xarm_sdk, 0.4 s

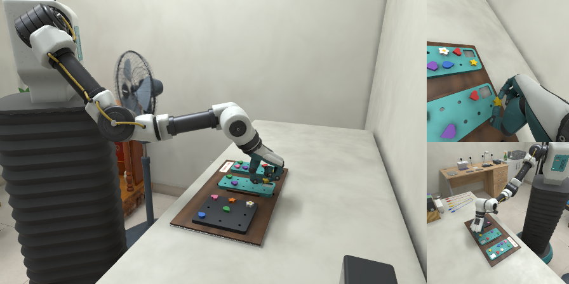R 588 -413 43, -1 0 -100, 100 3 -1, 8, tips 18 31 106, 18 63 108, 7 44 64, -10 42 58, -22 41 52. Base. Camera 244 -1144 452, 23 91 -33, 97 -25 0
arm.set_servo_cartesian([588.2, -412.8, 42.6, -179.6, 0.1, 91.6])
arm.set_gripper_position(69)
arm.move_thumb(17.8, 30.6, 106.1)
arm.move_index(17.8, 62.6, 107.6)
arm.move_middle(6.8, 44.2, 64.3)
arm.move_ring(-10.0, 42.2, 57.6)
arm.move_little(-21.6, 41.2, 52.2)
base.move(0.0, 0.0, 0.0)

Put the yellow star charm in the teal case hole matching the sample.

arm.set_servo_cartesian([588.0, -414.3, 38.9, -179.8, 0.2, 91.4])
arm.set_gripper_position(51)
arm.move_thumb(17.8, 31.6, 106.1)
arm.move_index(18.8, 60.6, 106.6)
arm.move_middle(6.8, 44.3, 67.3)
arm.move_ring(-9.9, 41.4, 59.4)
arm.move_little(-20.7, 40.2, 54.1)
base.move(0.1, -0.1, 0.0)
